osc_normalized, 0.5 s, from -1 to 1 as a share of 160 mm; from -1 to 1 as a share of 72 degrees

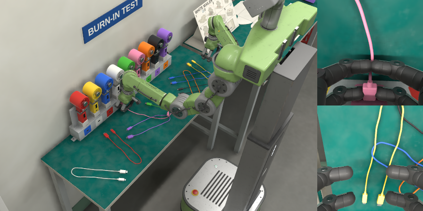R 429 -343 110, 0 0 -100, 1 100 0, 37, tips 18 -27 130, 18 26 130, -18 26 130, -18 -27 130. L 616 232 24, 20 -1 -98, -1 100 -1, 0, tips 18 7 131, 18 -5 131, -18 -14 130, -18 14 130. Base. Camera -351 1248 1531, 40 -55 -73, -79 -61 3

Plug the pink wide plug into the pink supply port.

[-0.002, 0.001, 0.001, 0.000, 0.000, 0.000, 0.40, 0.000, 0.000, 0.000, 0.000, 0.000, 0.000, 0.000, 0.000, 0.000, 0.000, 0.000, 0.000, 0.019, 0.000, -0.003, -0.002, -0.003, 0.001, 0.99, 0.000, -0.006, -0.003, 0.000, 0.000, 0.000, 0.000, 0.006, -0.002, 0.000, 0.000, 0.000, 0.000, 0.000, 0.000]
